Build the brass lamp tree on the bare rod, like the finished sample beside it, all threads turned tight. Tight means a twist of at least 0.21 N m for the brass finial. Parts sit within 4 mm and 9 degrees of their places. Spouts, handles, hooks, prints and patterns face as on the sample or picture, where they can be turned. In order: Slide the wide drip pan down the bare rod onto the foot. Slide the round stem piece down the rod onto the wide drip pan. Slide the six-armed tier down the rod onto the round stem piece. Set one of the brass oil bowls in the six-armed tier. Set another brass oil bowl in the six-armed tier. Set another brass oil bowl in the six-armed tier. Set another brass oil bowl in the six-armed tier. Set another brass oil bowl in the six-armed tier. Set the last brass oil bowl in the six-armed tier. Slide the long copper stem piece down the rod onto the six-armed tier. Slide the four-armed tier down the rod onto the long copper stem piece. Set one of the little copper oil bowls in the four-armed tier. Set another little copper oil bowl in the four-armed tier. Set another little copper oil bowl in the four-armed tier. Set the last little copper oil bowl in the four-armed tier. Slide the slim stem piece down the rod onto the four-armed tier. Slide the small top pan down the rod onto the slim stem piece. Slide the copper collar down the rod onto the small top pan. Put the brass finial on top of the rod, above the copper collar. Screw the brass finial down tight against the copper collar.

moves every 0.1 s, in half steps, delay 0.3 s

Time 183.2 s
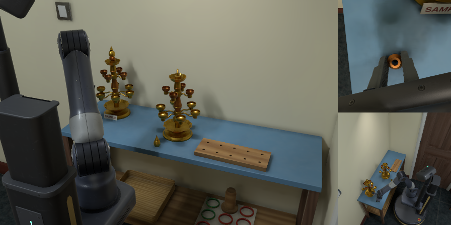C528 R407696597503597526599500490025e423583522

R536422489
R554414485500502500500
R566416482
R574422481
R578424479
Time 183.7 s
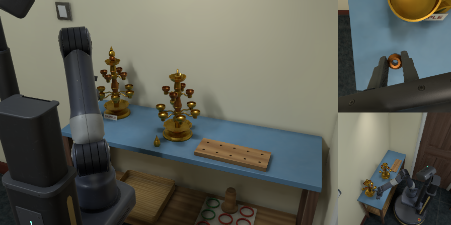C528 R413682595503597526599500490025e427579514

R578424479500502500500
R578426479
R578428479
R580426480
R580426480500502500500
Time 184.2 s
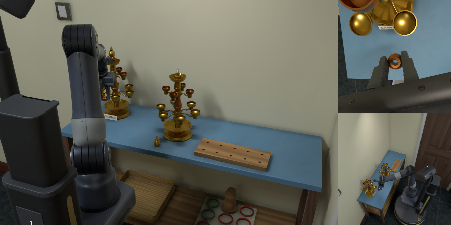C528 R433661590503597526599500488025e435573498

R580428480
R580428480
R580430480
R583430480
R583432480500502497500
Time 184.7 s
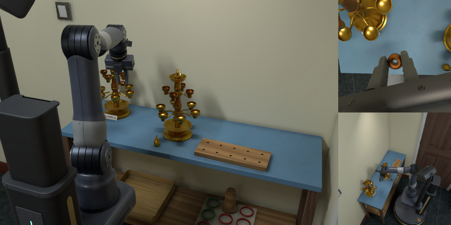C528 R457639584503597526599501488025e438571487

R583434480
R584434478500502500500
R587436478
R590442477500502500500
R592454477
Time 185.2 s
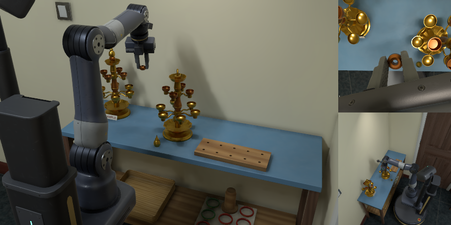C528 R478622579503597526599500487025e440571487

R595470477
R587496478
R572518481500502497500
R544528488
R519526494
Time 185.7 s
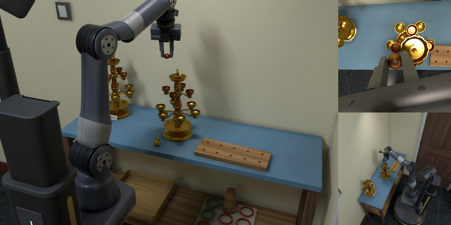C528 R503610573503597526599501486025e448573493

R506516499500500500500
hold
R498500499
hold
R498500499
